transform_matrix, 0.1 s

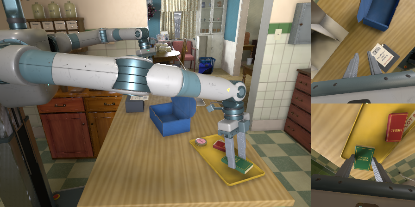R 809 -442 48, 9 -19 -98, 90 44 0, 59. L 640 257 207, 14 -21 -97, -82 -58 0, 30. Base. Camera 408 -941 523, 19 90 -39, 97 -22 -3
right matrix: -0.432 0.897 0.093 0.809 0.877 0.442 -0.187 -0.442 -0.209 0.001 -0.978 0.048; gripper: 0.059
left matrix: 0.561 -0.815 0.144 0.640 -0.788 -0.579 -0.211 0.257 0.255 0.005 -0.967 0.207; gripper: 0.030
base: 0.000 0.000 0.000

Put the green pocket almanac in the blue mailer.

right matrix: -0.478 0.872 0.102 0.803 0.853 0.489 -0.182 -0.432 -0.209 0.000 -0.978 0.107; gripper: 0.057
left matrix: 0.561 -0.815 0.144 0.639 -0.787 -0.579 -0.212 0.257 0.256 0.005 -0.967 0.207
